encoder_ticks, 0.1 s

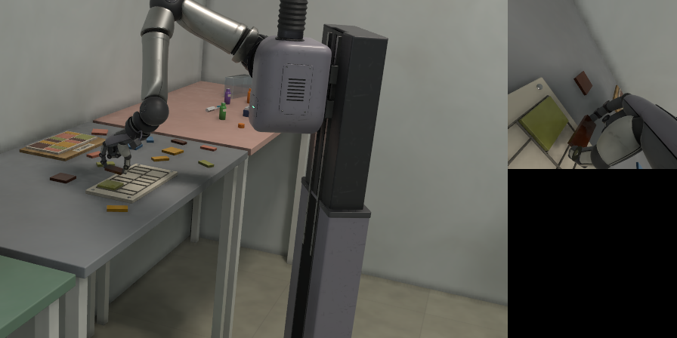R joints 119 13 33 120 64 69 -42, 442 -109 49, -2 -18 -98, 85 -51 8, 27, tips 13 13 104, 13 69 105, 5 37 53, -8 35 47. Torso joints 770. Base. Camera 471 1589 605, -21 -93 -30, -98 19 9
3402,2195,2424,3416,2777,2837,1573,27,13,13,104,13,69,105,5,37,53,-8,35,47,770,0,0,2048

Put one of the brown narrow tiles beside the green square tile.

3394,2175,2430,3418,2780,2848,1575,12,14,27,102,14,56,104,5,37,54,-9,36,47,770,0,0,2048
